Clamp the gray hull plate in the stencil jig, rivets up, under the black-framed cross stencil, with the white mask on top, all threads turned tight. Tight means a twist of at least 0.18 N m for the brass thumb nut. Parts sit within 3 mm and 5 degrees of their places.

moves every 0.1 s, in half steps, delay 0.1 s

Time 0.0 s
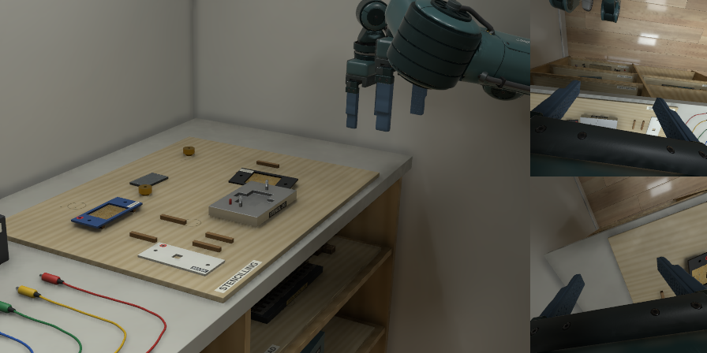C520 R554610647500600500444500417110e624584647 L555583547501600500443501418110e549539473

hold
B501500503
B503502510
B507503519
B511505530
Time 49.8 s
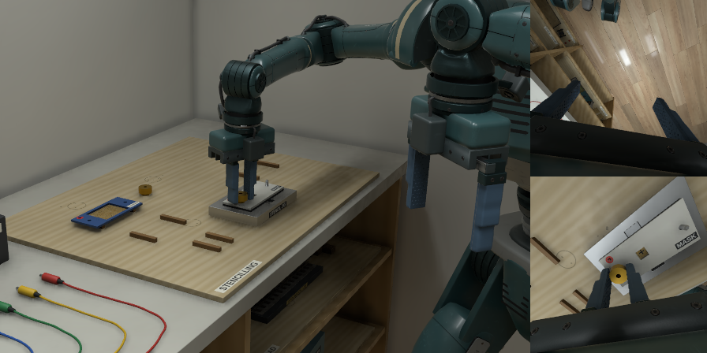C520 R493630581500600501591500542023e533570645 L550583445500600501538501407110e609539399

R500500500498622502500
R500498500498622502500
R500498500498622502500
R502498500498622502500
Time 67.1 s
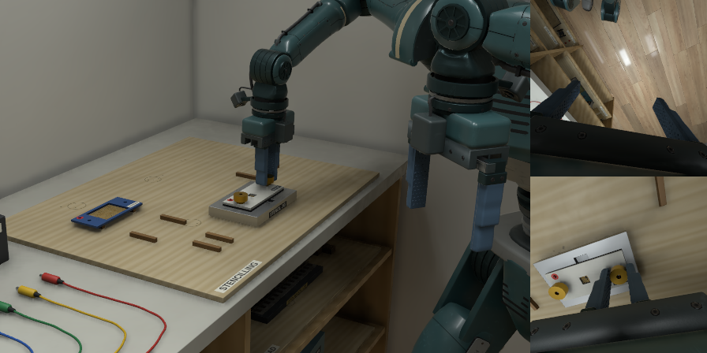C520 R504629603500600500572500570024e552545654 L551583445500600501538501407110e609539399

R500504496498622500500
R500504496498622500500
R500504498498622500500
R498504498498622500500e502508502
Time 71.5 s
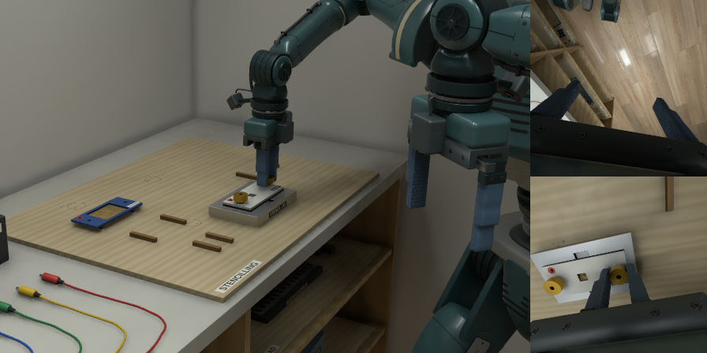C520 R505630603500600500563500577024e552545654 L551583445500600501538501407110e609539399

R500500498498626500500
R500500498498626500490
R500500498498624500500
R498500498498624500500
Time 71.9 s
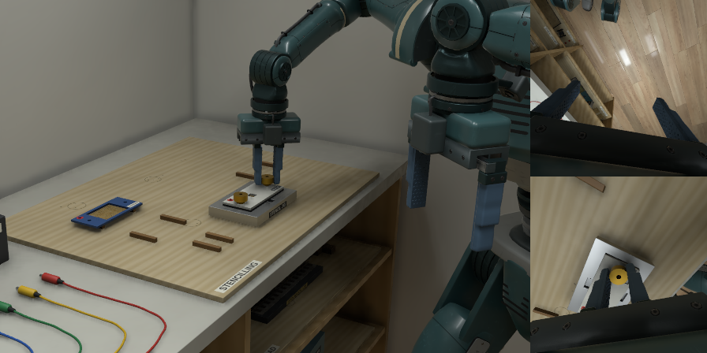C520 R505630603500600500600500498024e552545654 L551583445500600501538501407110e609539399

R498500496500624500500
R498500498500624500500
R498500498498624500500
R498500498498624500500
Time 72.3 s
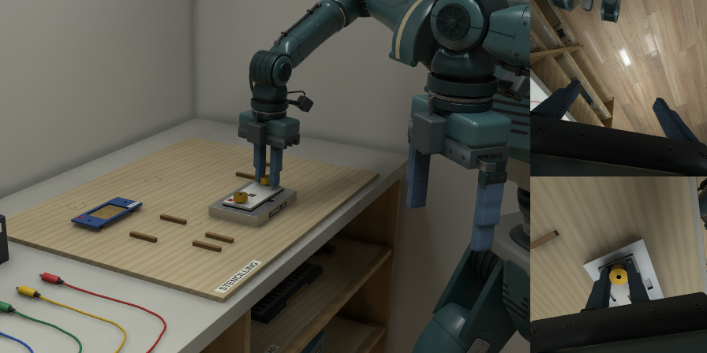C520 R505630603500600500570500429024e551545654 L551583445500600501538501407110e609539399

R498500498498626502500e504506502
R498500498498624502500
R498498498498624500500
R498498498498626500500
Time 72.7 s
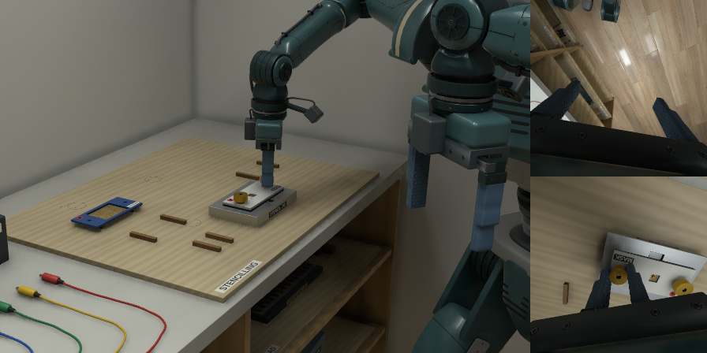C520 R505630603500600500477500403024e552546654 L551583445500600501538501407110e609539399

R498498498500624500500
R498498498500624500500
R498498500500624502500
R498498500500624502500
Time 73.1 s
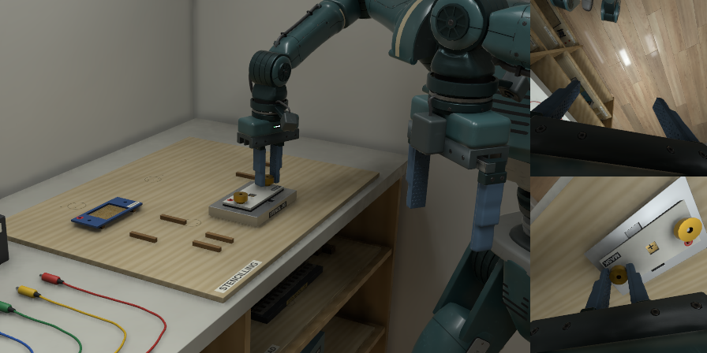C520 R505630603501600500410500457024e552546654 L550583445500600501538501407110e609539399

R498498500498626502500
R498498500498618500500
R498498500500576500500
hold
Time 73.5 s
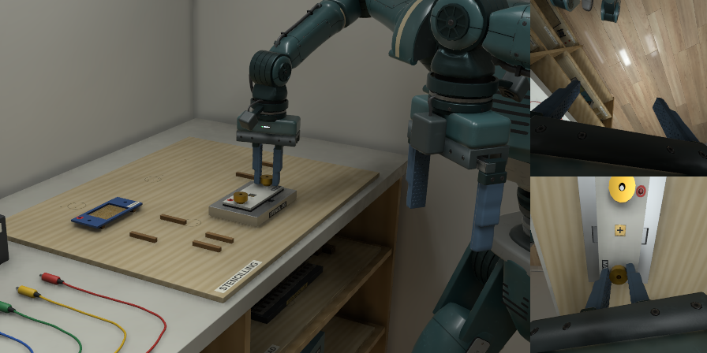C520 R505630603500600499408501539024e552546654 L551583445500600501538501407110e609539399

hold
hold
R500498500500452502510
R500498500500402502508e502504500
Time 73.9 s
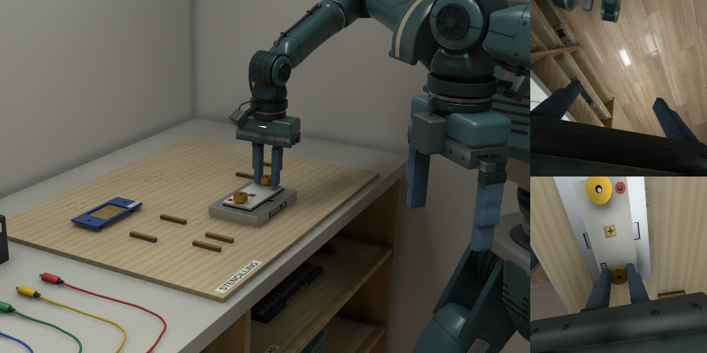C520 R505630603500600499409501541024e552546654 L550583445500600501538501407110e609539399

R500500500502378500500
R500500500502378500500
R500502500500378500500
R500500500500378500500
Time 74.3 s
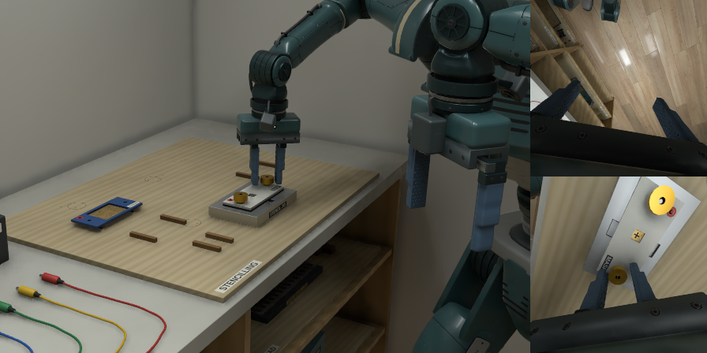C520 R504630603500600500409500458034e552546654 L550583445500600501538501407110e609538399

R500500500502378500500
R500500500502378500500
R500500500500378500500
R502500500500378500500
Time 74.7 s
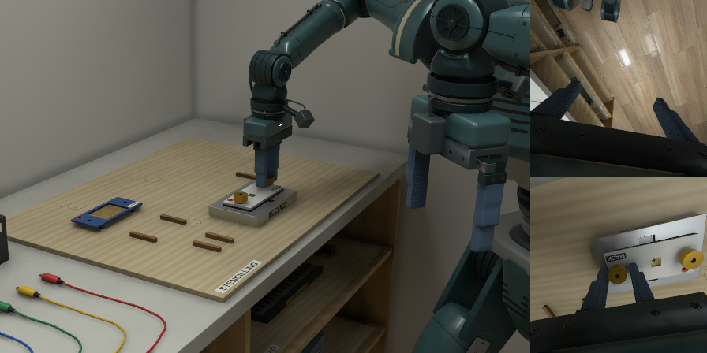C520 R504630603500600499474499403032e552546654 L550583445500600501538501407110e609539399

R500500500500378500500e504504502
R500500500502378500500
R500500500502380500500
R500500500500378500500
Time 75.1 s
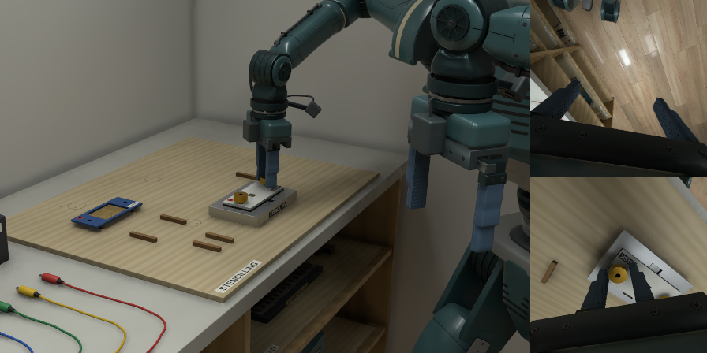C520 R504630603500600499558500418032e552546654 L550583445500600501538501407110e609539399

R500500500500378500500
R500500500500378500500
R500500500502378500500
R500500500502378500500
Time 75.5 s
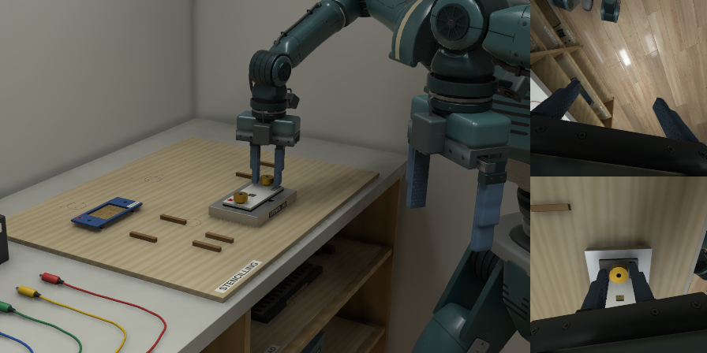C520 R505630603500600499600500492032e551545654 L550583445500600501538501407110e609539399

R500500500500378500500
R500500500500378500500
R500500500500378500500e502504502
R500500500500378500500
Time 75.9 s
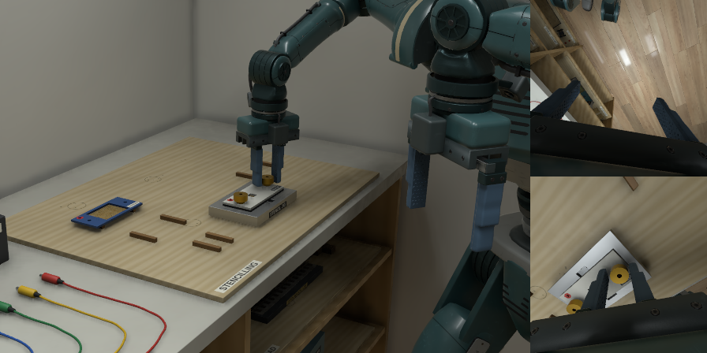C520 R505630603500600500570500572032e551545654 L550583445500600501538501407110e609539399

R500500500500378500500
R500500500500378500500
R500500500500378502500
R500500500500394502485
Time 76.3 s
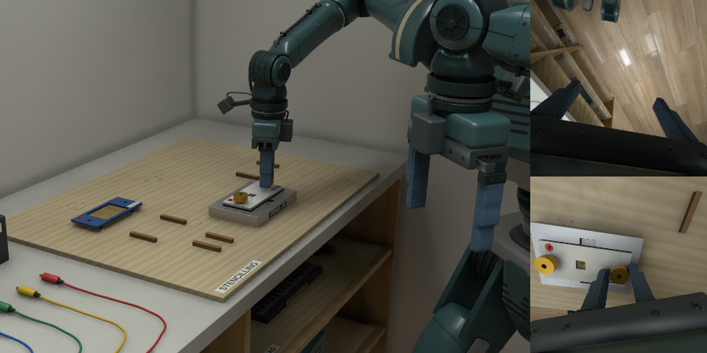C520 R505630603501600499489501599032e551545654 L550583445500600501538501407110e609539399

R500500500500476500500
R500500500500564500500
R500500500500612500500
R500500498498622500500
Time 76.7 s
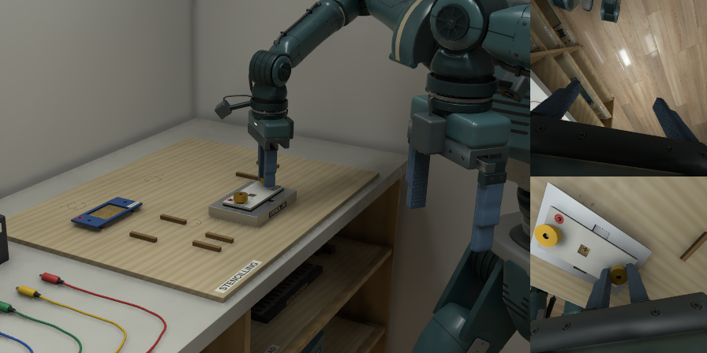C520 R504630603500600500489500599024e551545654 L550583445500600501538501407110e609539399

R500500498498622500500e502508502
R500500498498622500490
R500500498498622500500
R500500498498622500500
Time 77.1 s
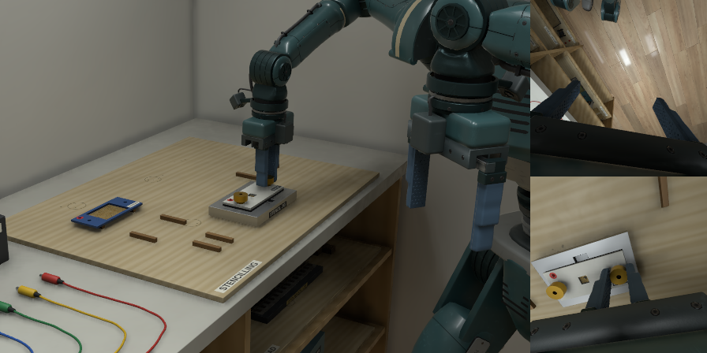C520 R505630603500600500570500572023e552546654 L550583445500600501538501407110e609539399

R500500496498622500500
R500498496498622500500
R500498496498622500500
R498498496498622500500
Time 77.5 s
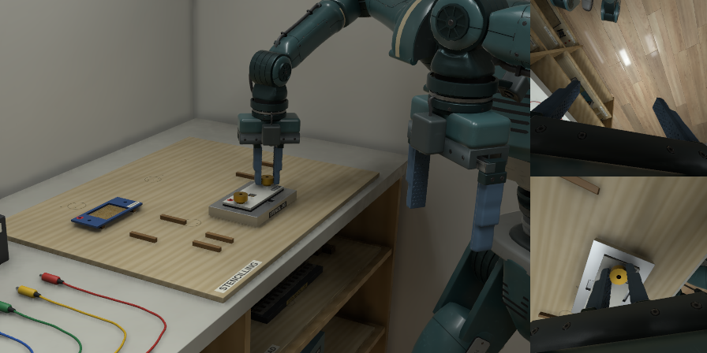C520 R505630603500600500600500492023e551546654 L550583445500600501538501407110e609539399

R498498496498622502500
R498498496498622502500
R498498496498622502500
R498498496498622502500e504506502
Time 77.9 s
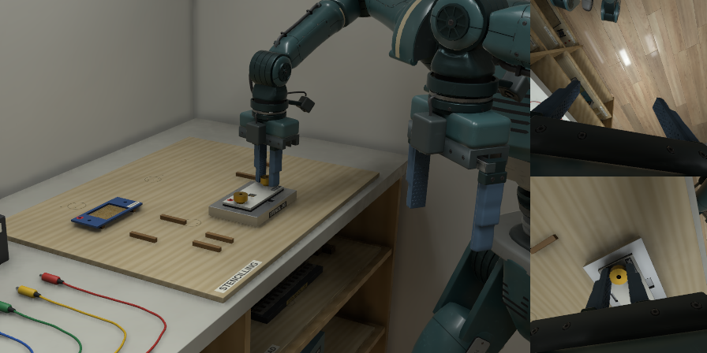C520 R505630603501600500557500418023e551545654 L550583445500600501538501407110e609539399

R496498498498622502500
R496498498498622502500
R496498498498622502500
R496498498500622502500
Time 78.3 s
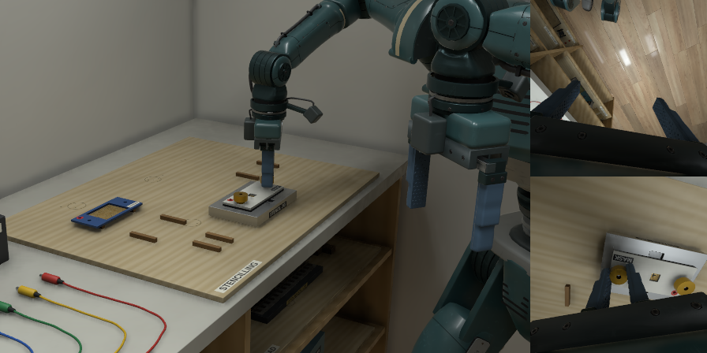C520 R505630603501600500474500404023e552546654 L551583445500600501538501407110e609539399

R496498498500622502500
R496498500500622502500
R498498500500624502500
R498498500500622502500
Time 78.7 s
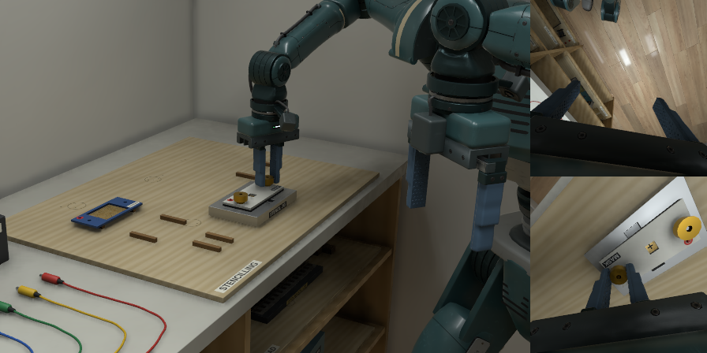C520 R505630603501600499409501459023e552546654 L550583445500600501538501407110e609539399

R498498500500622502500
R498498500500614502500
R498498500500574502500
hold
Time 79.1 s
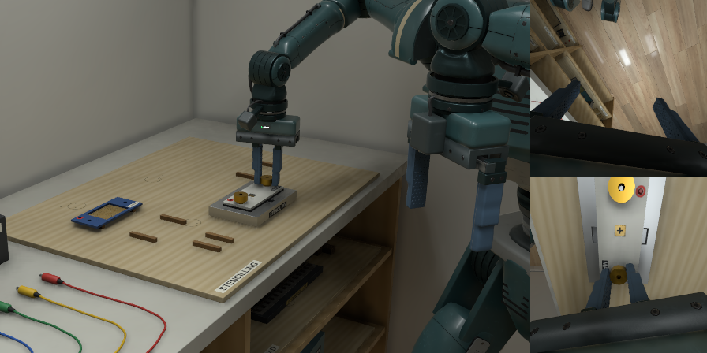C520 R505630603501600499408501539023e552546654 L550583445500600501538501407110e609539399

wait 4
R498496500
hold
hold
R498496500502452502510e502506502
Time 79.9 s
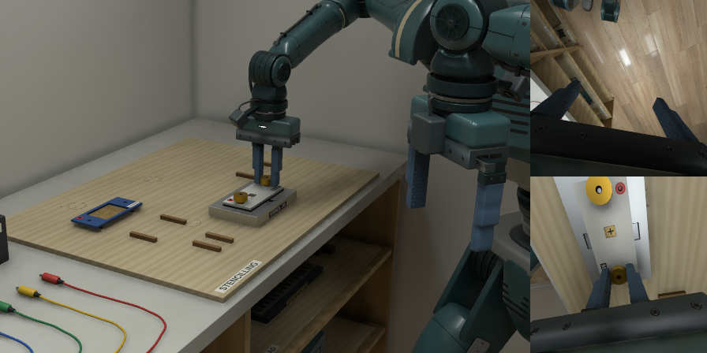C520 R505630603501600499410501544023e552546654 L550583445500600501538501407110e609539399

R498496500502402502509
R502498500500380500500
R502502500500380500500
R500500500500378500500
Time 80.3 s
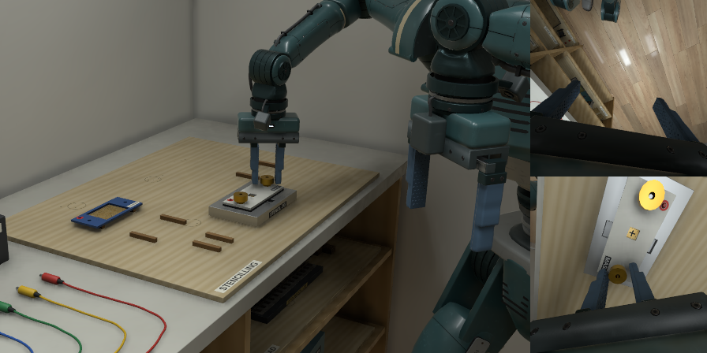C520 R504630603500600499405500469032e552546654 L550583445500600501538501407110e609539399

R500500500502378500500
R500500500502378500500
R500500500500378500500
R500500500500378500500
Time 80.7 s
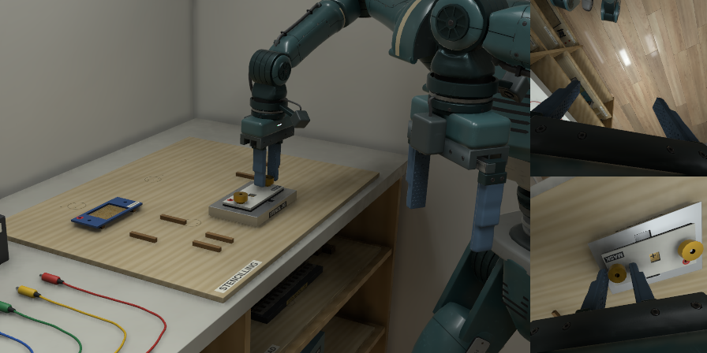C520 R504630603500600499463499407032e552546654 L550583445500600501538501407110e609539399

R500500500500378500500e500504500
R500500500500378500500
R500500500502376500500
R500500500502378500500
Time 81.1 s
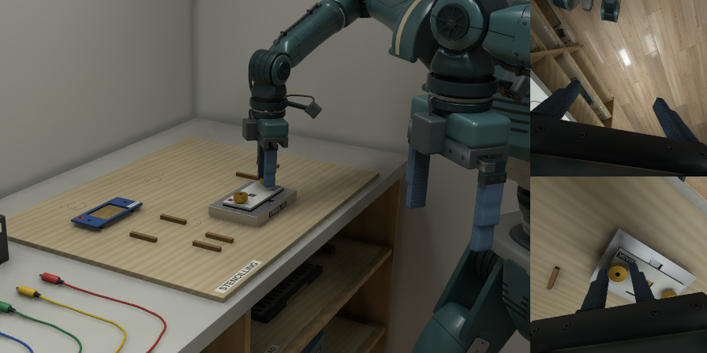C520 R504630603500600499548499412032e552546654 L550583445500600501538501407110e609538399

R500500500500378500500
R500500500500378500500
R500500500500378500500
R500500500500378500500e500504500
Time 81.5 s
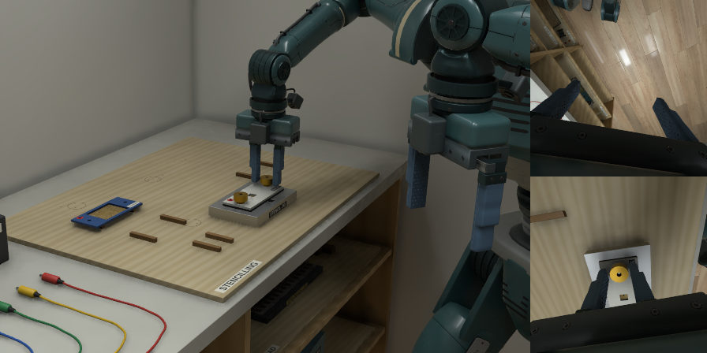C520 R504630603500600499598499481032e551545654 L551583445500600501538501407110e609538399

R500500500500378500500
R500500500500378502500
R502500500500378502500
R500500500502378500500
